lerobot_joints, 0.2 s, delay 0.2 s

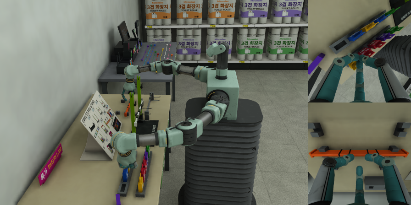R joints 94 28 -108 40 130 -91 -26, 682 -350 74, 11 0 -99, 45 89 5, 32, tips 0 -24 147, 20 12 147, -21 12 146. L joints 104 70 -107 56 -95 117 -140, 460 535 153, 3 -48 -88, 5 -88 48, 0, tips 0 6 146, 8 -4 147, -8 -4 147. Torso joints 263. Base. Camera 127 1662 1052, 16 -89 -44, -99 -16 -3
{"right_j1.pos": 93.8, "right_j2.pos": 28.4, "right_j3.pos": -107.5, "right_j4.pos": 39.7, "right_j5.pos": 130.2, "right_j6.pos": -91.2, "right_j7.pos": -26.2, "right_grip.pos": 22, "right_thumb_x.pos": 0.0, "right_thumb_y.pos": -24.1, "right_thumb_z.pos": 146.9, "right_index_x.pos": 20.5, "right_index_y.pos": 11.7, "right_index_z.pos": 146.6, "right_middle_x.pos": -20.7, "right_middle_y.pos": 11.5, "right_middle_z.pos": 146.4, "left_j1.pos": 104.3, "left_j2.pos": 70.2, "left_j3.pos": -106.7, "left_j4.pos": 55.6, "left_j5.pos": -95.1, "left_j6.pos": 117.3, "left_j7.pos": -139.8, "left_grip.pos": 0, "left_thumb_x.pos": 0.0, "left_thumb_y.pos": 5.9, "left_thumb_z.pos": 145.7, "left_index_x.pos": 7.8, "left_index_y.pos": -4.3, "left_index_z.pos": 146.7, "left_middle_x.pos": -7.9, "left_middle_y.pos": -4.1, "left_middle_z.pos": 147.0, "t1.pos": 263.0, "forward.pos": 0.0, "left.pos": 0.0, "turn_left.pos": 0.0}

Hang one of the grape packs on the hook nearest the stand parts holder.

{"right_j1.pos": 93.7, "right_j2.pos": 28.6, "right_j3.pos": -107.4, "right_j4.pos": 39.6, "right_j5.pos": 130.3, "right_j6.pos": -91.1, "right_j7.pos": -26.5, "right_grip.pos": 23, "right_thumb_x.pos": 0.0, "right_thumb_y.pos": -24.4, "right_thumb_z.pos": 147.0, "right_index_x.pos": 20.7, "right_index_y.pos": 11.9, "right_index_z.pos": 146.7, "right_middle_x.pos": -21.0, "right_middle_y.pos": 11.6, "right_middle_z.pos": 146.5, "left_j1.pos": 104.6, "left_j2.pos": 70.5, "left_j3.pos": -106.6, "left_j4.pos": 56.5, "left_j5.pos": -95.3, "left_j6.pos": 117.1, "left_j7.pos": -139.0, "left_grip.pos": 0, "left_thumb_x.pos": 0.0, "left_thumb_y.pos": 4.9, "left_thumb_z.pos": 144.6, "left_index_x.pos": 3.0, "left_index_y.pos": -2.8, "left_index_z.pos": 144.4, "left_middle_x.pos": -3.1, "left_middle_y.pos": -2.2, "left_middle_z.pos": 144.6, "t1.pos": 263.0, "forward.pos": 7.9, "left.pos": 68.2, "turn_left.pos": 0.0}
